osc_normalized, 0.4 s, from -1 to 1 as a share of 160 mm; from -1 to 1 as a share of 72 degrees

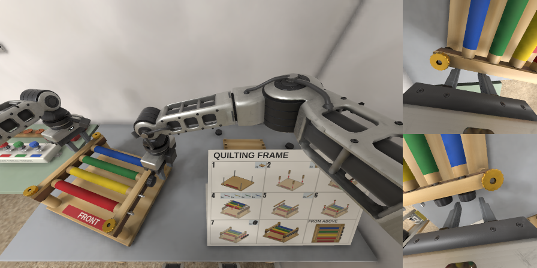R 375 120 102, -1 0 -100, 95 -32 -1, 41. L 474 456 103, 0 1 -100, -95 31 0, 40. Base. Head 0 45. Camera 121 0 530, 71 0 -71, 0 -100 0

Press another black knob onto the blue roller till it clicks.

[-0.004, -0.006, -0.003, 0.000, 0.000, 0.000, 0.98, 0.000, 0.000, 0.000, 0.000, 0.000, 0.000, 0.27, 0.000, 0.000, 0.000, 0.000, 0.000]
